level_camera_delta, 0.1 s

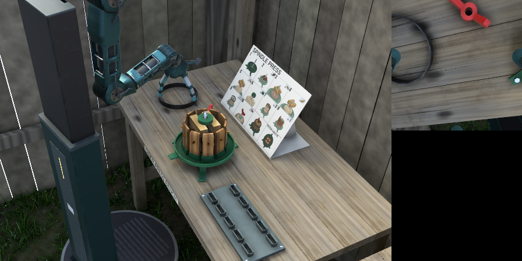R -58 1139 1686, 11 99 12, -28 15 -95, 148, tips 0 -84 152, 72 42 152, -73 42 152. Base. Camera 1302, 0 63 78, 100 -1 0

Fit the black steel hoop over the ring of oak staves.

R493535557501498503500t500499500i500500500m499500500 B500500500
